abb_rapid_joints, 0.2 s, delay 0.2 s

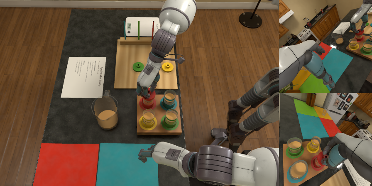R joints 102 8 -98 81 84 -52 26, 686 265 150, -7 -2 -100, 62 79 -6, 14, tips 21 40 153, 30 74 154, 6 75 154. L joints -5 100 19 89 111 -61 -18, 598 639 296, -1 -1 -100, -95 32 0, 119, tips 21 14 152, 30 -130 154, 6 -130 154. Torso joints 568. Base. Camera 660 901 1125, 6 -54 -84, -99 -12 1
T_ROB_R: MoveAbsJ [102.4,8.1,-97.6,81.4,84.2,-52.1,26.3], vmax, fine, tool0;
T_ROB_R: g_MoveTo 14.5;
T_ROB_R: Set_thumb [21.2,39.9,152.9];
T_ROB_R: Set_index [30.2,74.4,154.4];
T_ROB_R: Set_middle [6.0,75.1,154.4];
T_ROB_L: MoveAbsJ [-5.2,99.9,18.8,89.4,110.8,-61.2,-18.0], vmax, fine, tool0;
T_ROB_L: g_MoveTo 119.0;
T_ROB_L: Set_thumb [21.4,13.5,151.9];
T_ROB_L: Set_index [29.9,-129.6,153.6];
T_ROB_L: Set_middle [5.8,-130.1,154.5];
Set_torso [567.6];
Set_base [0.0,0.0,0.0];

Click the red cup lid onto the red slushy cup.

T_ROB_R: MoveAbsJ [102.2,8.8,-99.1,84.3,78.2,-49.4,30.5], vmax, fine, tool0;
T_ROB_R: g_MoveTo 0.6;
T_ROB_R: Set_thumb [22.1,49.1,150.8];
T_ROB_R: Set_index [29.2,68.0,152.2];
T_ROB_R: Set_middle [6.3,71.8,153.1];
T_ROB_L: MoveAbsJ [-5.5,100.0,18.8,89.2,111.0,-61.1,-18.2], vmax, fine, tool0;
